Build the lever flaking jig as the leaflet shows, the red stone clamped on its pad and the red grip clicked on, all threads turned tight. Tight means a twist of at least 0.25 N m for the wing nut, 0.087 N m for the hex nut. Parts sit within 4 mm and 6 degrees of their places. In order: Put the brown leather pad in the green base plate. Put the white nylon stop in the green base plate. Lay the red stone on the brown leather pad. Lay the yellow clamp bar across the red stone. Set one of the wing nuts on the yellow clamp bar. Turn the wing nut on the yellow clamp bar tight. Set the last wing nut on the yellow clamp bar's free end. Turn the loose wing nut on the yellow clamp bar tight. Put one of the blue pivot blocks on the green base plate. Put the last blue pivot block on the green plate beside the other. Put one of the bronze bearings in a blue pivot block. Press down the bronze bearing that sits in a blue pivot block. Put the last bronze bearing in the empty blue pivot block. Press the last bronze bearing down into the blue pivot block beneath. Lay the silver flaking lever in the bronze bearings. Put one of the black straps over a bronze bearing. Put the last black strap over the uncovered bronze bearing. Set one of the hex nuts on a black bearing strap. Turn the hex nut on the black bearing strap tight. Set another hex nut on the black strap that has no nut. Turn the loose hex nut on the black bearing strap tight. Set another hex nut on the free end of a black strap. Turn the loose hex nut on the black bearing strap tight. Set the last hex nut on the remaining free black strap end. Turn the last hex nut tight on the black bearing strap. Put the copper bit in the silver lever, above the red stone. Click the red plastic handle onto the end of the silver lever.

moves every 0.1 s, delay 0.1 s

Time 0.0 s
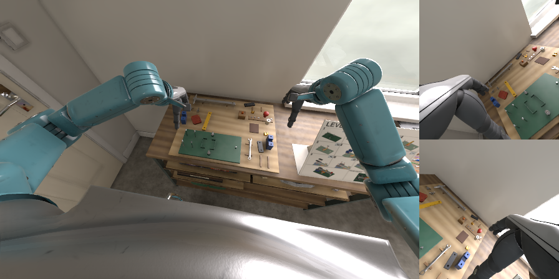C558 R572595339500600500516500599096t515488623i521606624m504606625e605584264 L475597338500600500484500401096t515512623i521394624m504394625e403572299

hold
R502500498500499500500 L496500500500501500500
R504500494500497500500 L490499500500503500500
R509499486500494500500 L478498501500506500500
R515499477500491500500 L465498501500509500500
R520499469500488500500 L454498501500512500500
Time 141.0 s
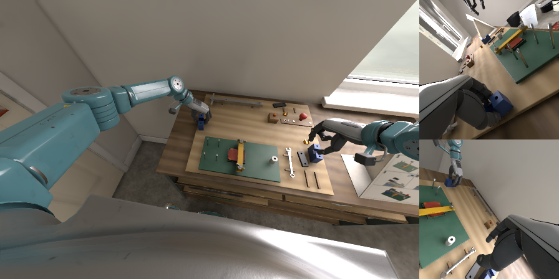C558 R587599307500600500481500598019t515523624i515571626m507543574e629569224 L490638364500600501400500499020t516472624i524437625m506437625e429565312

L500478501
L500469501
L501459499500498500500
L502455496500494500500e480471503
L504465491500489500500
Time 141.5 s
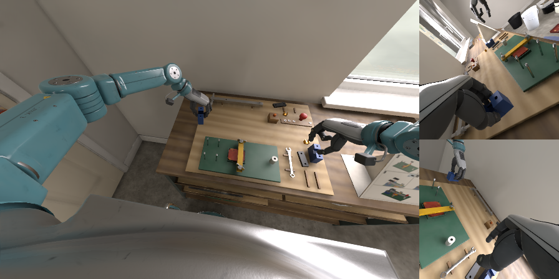C558 R587599307500600500481500598019t515523624i515571626m507543574e629569224 L491621363500600501400500495020t516472624i524437625m506437625e422555313

L505480487499484500500
L506491485499482500500
L507496485500482500500
L507499484500482500500
L506499484499481499500
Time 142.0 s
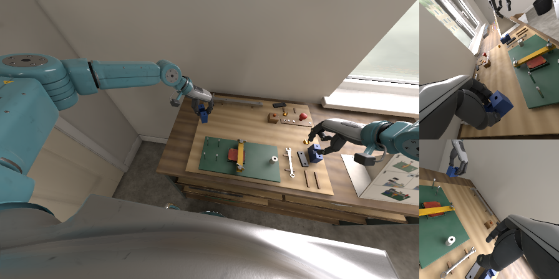C558 R587600307500600500481500598019t515523624i515571626m507543574e629569224 L494616357499600501405499468020t516472624i524437625m506437625e415547312

L507499484499481499500e499485501
L507499485499481500500
L507499485500481500500
L507500485500481500500
L507499485500481500500
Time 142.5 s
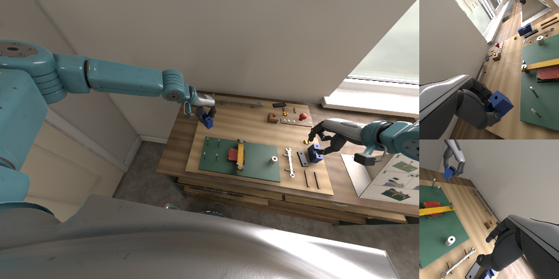C558 R587600307500600500481500598019t515523624i515571626m507543574e629569224 L497616348499600500423500436020t516472624i524437625m506437625e413543312

L507499485500481500500
L507499486500482499500
L506500486500482499500
L506500485500481500500e514507504
L507499485500481500500
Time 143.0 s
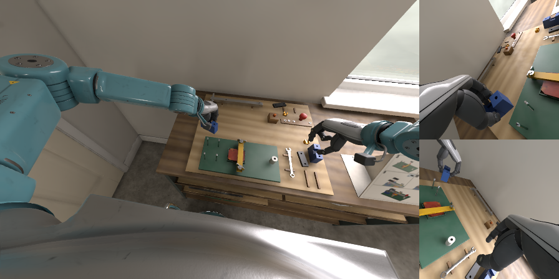C558 R587600307500600500481500598019t515523624i515571626m507543574e629569224 L500616341500600500446500416020t516472624i524437625m506437625e416548313

L507500485500482500500
L506500485500482500500
L506501486500483500500
L506502488500485501500
L504503491500489501500
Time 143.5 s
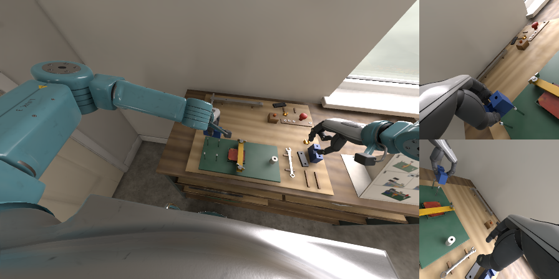C558 R587599307500600500481500598019t515523624i515571626m507543574e629569224 L504616333499600500478500402020t516472624i524437625m506437625e427553315

L502504494500494500500
L501503498500497500500
hold
hold
hold
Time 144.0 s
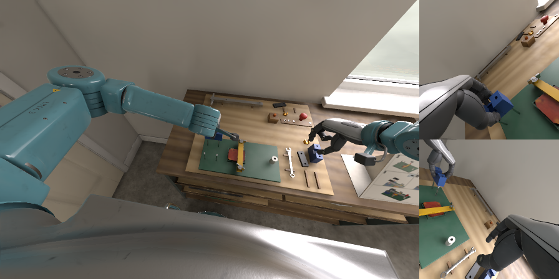C558 R587599307500600500481500598019t515523624i515571626m507543574e629569224 L505618331499600500484500401020t516472624i524437625m506437625e430555315

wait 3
L500501499
L499503499
L499505499e502500500
L500505499501499501500
L500505499
L500505499
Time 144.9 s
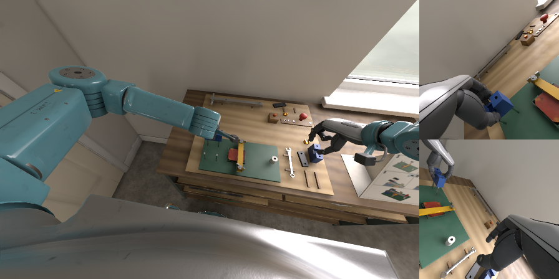C558 R587599307500600500481500598019t515523624i515571626m507543574e629569224 L505620331498600501485501401020t516472624i524437625m506437625e431556315

L500505500
L500503500
L500501500
hold
hold
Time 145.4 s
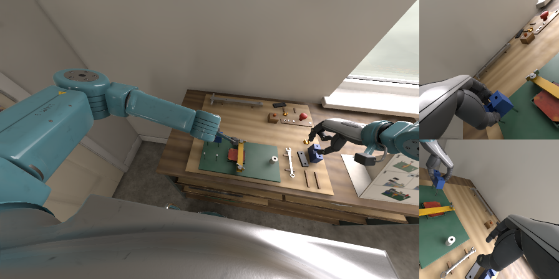C558 R587599307500600500481500598019t515523624i515571626m507543574e629569224 L505622331498600501485501401020t516472624i524437625m506437625e431557315

hold
L500505500
L500512500
L500518500t504472489
L500521500499500500500
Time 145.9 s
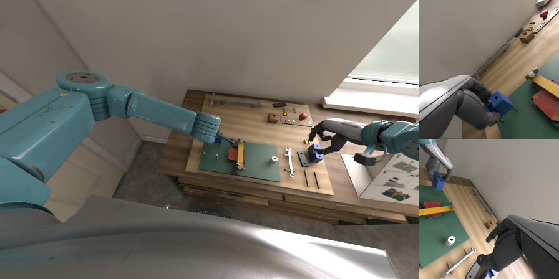C558 R587599307500600500481500598019t515523624i515571626m507543574e629569224 L505625331498600501485501401020t516472624i524437625m506437625e431559314

L500522499e503510497
L500521499e503508498
L500515499
L500509500
L500504500
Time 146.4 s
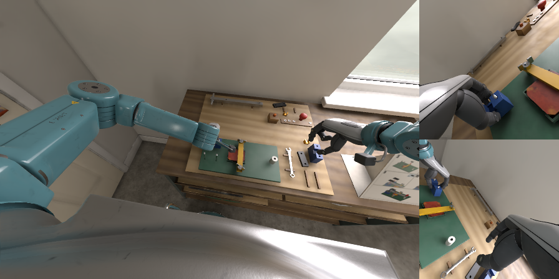C558 R587599307500600500481500598019t515523624i515571626m507543574e629569224 L505635331498600501485500401020t516472624i525437625m506437625e432563313

hold
hold
hold
L500500500t501486496i498508498m500508497
Lt501500500i500501500m500501500
Lt500501500i500499500m500499500
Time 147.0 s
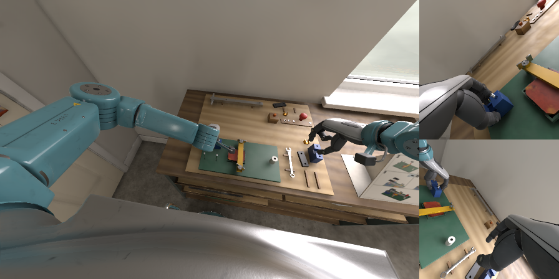C558 R587599307500600500481500598019t515523624i515571626m507543574e629569224 L505636331498600500485500401020t516472624i524437625m507437625e432564313

Lt500501500i500498500m500498500
Lt500501500i500498500m500498500
Lt500502500i500497500m500497500
Lt500504500i500495500m500494500
Lt499503500
Lt499501500
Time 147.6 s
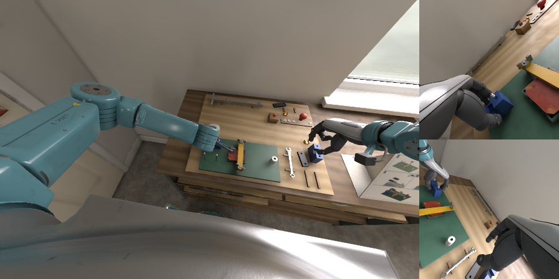C558 R587599307500600500481500598019t515523624i515571626m507543574e629569224 L505636331498600500485500401031t516477624i524431626m507431626e432564313

Lm500499500
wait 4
L500497499i499500500
L500492499
L500484500
L500475501
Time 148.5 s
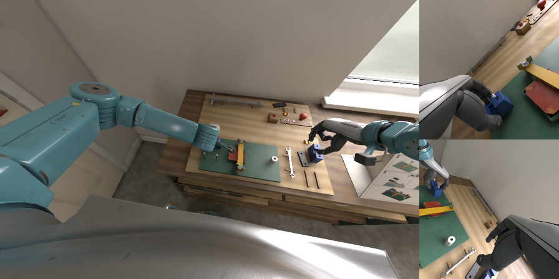C558 R587599307500600500481500598019t515523624i515571626m507543574e629569224 L505634331498600500485500401033t515477624i524430626m507429626e432562313

L500473500
L500479500e498486504
L500488500
L500495500
hold
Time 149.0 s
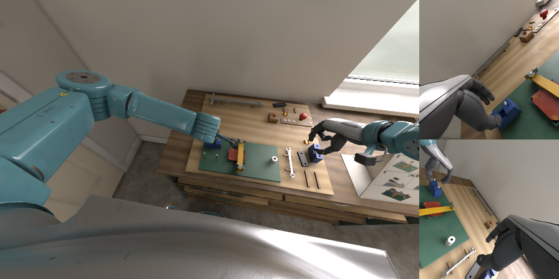C558 R587599307500600500481500598019t515523624i515571626m507543574e629569224 L505623331498600500485500401033t515477624i523430626m507429626e431557315

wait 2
Rt500496501i500506501m499500505
Rt500486502i500517502m499502521
Rt500474500i503524500m498523542
Rt500471498i507524498m499555544
Rt500478497i506519497m501554528
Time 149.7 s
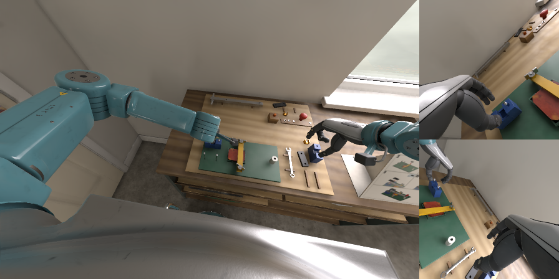C558 R587599307500600500481500598053t515504626i517591627m505554608e629569224 L505623331498600500485500401033t515477624i523430626m507429626e431557315

Ri506511497m502540508
Rm502518500
hold
Rt500502501i501499500m500496500 L500499500
R501501500500502500500t500508501i500494500m500488500 L500494500
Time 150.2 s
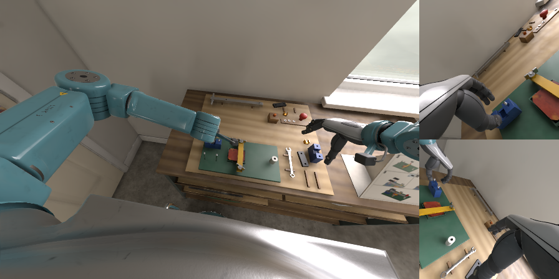C558 R587599307500600500481500598096t515488623i524602626m507606625e629569224 L505623331498600500485500401033t515477624i523430626m507429626e431557315

R503502501500505500500t500511501i500492499m500488500 L499488500
R505504502500509500500t500513501i500493499m500488500 L493478501500501500500
R507507502500513500500i500492499m500488500 L485471500500503500500
R508508503500517500500t500505499i500489500m500488500 L471474501500505500500
R509509503500519500500t500503498i500488500m500488500 L457482501500506500500e450481488
